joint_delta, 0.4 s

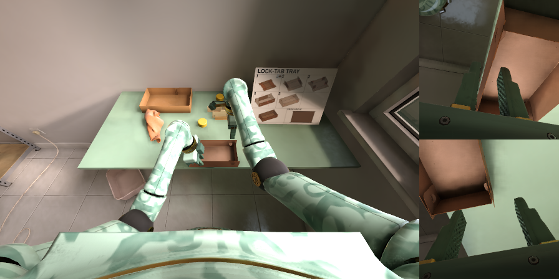R joints 45 -14 -10 69 52 -147 164, 536 -101 896, -2 -7 -100, 100 0 -2, 60. L joints 19 -6 -20 97 64 -131 -18, 417 40 832, 1 -31 -95, 100 -1 1, 22. Torso joints 367. Base. Head 0 54. Camera 129 0 1393, 58 0 -81, 0 -100 0

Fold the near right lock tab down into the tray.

L487514497449479655396490 B500500500
